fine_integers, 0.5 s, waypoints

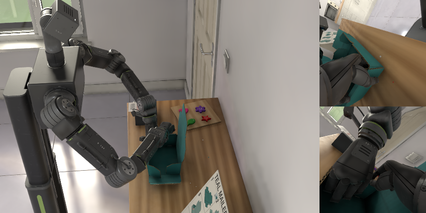R 465 102 72, 22 36 -91, 27 87 41, 0, tips 10 42 102, 16 49 107, 5 37 59, -8 34 52, -17 33 47. L 407 108 20, 28 17 -95, 9 97 20, 10, tips 11 -30 105, 17 -53 105, 3 -52 103, -10 -49 101, -23 -51 92. Base. Camera 363 -1424 1397, 4 80 -60, 100 -6 -2
46550,10153,7167,4627,28763,5946,0,1023,4221,10172,1646,4882,10698,533,3669,5905,-813,3435,5227,-1749,3323,4726,40665,10758,2034,1741,28522,2742,982,1147,-2977,10489,1714,-5276,10455,336,-5163,10290,-1015,-4945,10113,-2305,-5083,9177,0,0,0

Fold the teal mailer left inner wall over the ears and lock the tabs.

46668,10072,5710,4776,28848,5645,0,1335,4369,10161,1549,3249,10112,535,3669,5915,-836,3395,5129,-1719,3324,4736,40829,10802,2068,1746,28542,2802,1477,1198,-2487,10405,1712,-5477,10452,336,-5097,10292,-1015,-5116,10115,-2301,-5615,9178,32,13,1
